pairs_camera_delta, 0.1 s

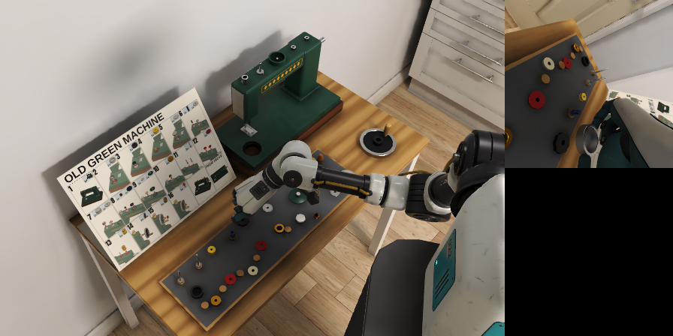R -22 109 1361, -32 31 90, -69 57 -44, 23, tips 17 21 106, 17 72 108, 6 45 64, -10 41 57, -22 41 51. Base. Camera 1222, 0 -61 -80

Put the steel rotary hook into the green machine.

position x=+14 y=-49 z=+31 rotation rx=-0.1 ry=+3.3 rz=+4.4 grip=-15 thumb thumb_x=+0 thumb_y=+4 thumb_z=-1 index index_x=+1 index_y=-5 index_z=-1 middle middle_x=+0 middle_y=+0 middle_z=+0 ring ring_x=+0 ring_y=+2 ring_z=-1 little little_x=+1 little_y=-1 little_z=+0 | base forward=+0 left=+0 turn_left=+0.0
